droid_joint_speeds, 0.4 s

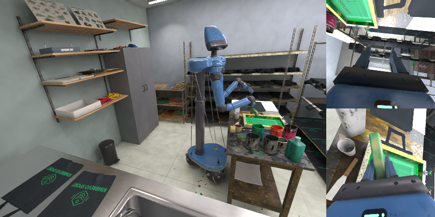R joints -27 7 101 35 -83 89, 450 116 179, 7 68 -73, 84 35 41, 26. L joints 35 -3 137 34 -91 -31, 478 344 325, 78 -13 -61, 17 99 1, 55. Torso joints 749. Base. Camera 243 -1805 909, -42 83 -36, 91 41 -9

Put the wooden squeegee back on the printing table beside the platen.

[0.14, -0.17, -0.01, 0.25, 0.25, -0.91, 1.00, 0.00, 0.00, 0.00, 0.00, 0.00, 0.00, 0.42, 0.000, 0.000, 0.000, 0.000]
